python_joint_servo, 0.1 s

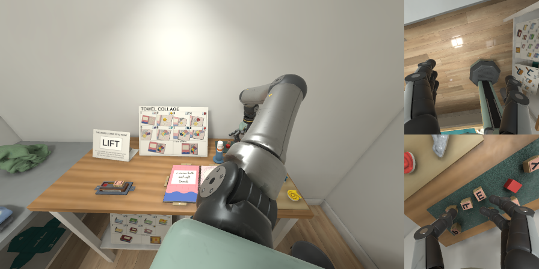R joints 40 121 -85 68 -60 35 58, 53 -829 60, -1 -1 -100, 99 -17 -1, 43, tips 0 -38 145, 23 41 147, 0 23 146, -23 102 130. L joints 144 30 -137 90 -78 44 -135, 552 277 264, 0 0 -100, 0 -100 0, 126, tips 0 76 145, 23 -74 147, 0 -74 147, -23 -74 147. Torso joints 670. Base. Head -71 33. Camera 82 -87 567, 27 -79 -55, -95 -32 0
right.servo_j([0.697, 2.113, -1.480, 1.195, -1.041, 0.614, 1.020])
right.gripper.move(0.043)
right.move_thumb(0.000, -0.038, 0.145)
right.move_index(0.023, 0.041, 0.147)
right.move_middle(0.000, 0.023, 0.146)
right.move_ring(-0.023, 0.102, 0.130)
left.servo_j([2.507, 0.522, -2.386, 1.562, -1.359, 0.776, -2.352])
left.gripper.move(0.126)
left.move_thumb(0.000, 0.076, 0.145)
left.move_index(0.023, -0.074, 0.147)
left.move_middle(0.000, -0.074, 0.147)
left.move_ring(-0.023, -0.074, 0.147)
torso.move(0.670)
base.move(0.000, 0.000, 0.000)
head.move(-1.240, 0.575)

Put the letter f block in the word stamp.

right.servo_j([0.719, 2.102, -1.506, 1.200, -1.024, 0.599, 1.031])
right.move_thumb(0.000, -0.037, 0.145)
right.move_middle(0.000, 0.024, 0.146)
right.move_ring(-0.023, 0.104, 0.128)
